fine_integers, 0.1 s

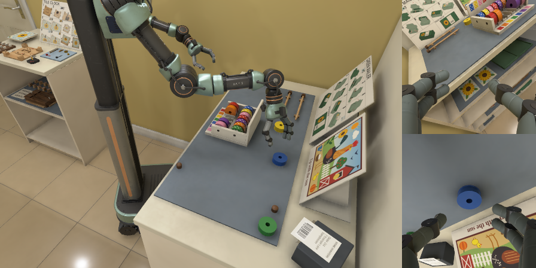R 602 -382 101, 16 -38 -91, 90 43 -2, 65, tips 0 -41 145, 12 41 146, -12 41 146. L 386 239 121, 57 -67 -47, -81 -40 -43, 56, tips 0 37 146, 12 -36 147, -12 -36 147. Base. Camera 246 -1112 782, 6 75 -66, 100 -8 0
60182,-38210,10069,14672,23493,-3499,6517,0,-4137,14511,1152,4104,14619,-1151,4076,14644,38574,23855,12101,19714,-16084,15042,5582,0,3662,14560,1151,-3619,14675,-1152,-3641,14702,0,0,0

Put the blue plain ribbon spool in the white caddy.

60939,-39752,7660,14207,22817,-3787,6560,0,-4091,14513,1151,4073,14621,-1152,4110,14646,38594,23872,12089,19715,-16085,15040,5525,0,3652,14560,1151,-3608,14682,-1152,-3604,14698,1,-1,1
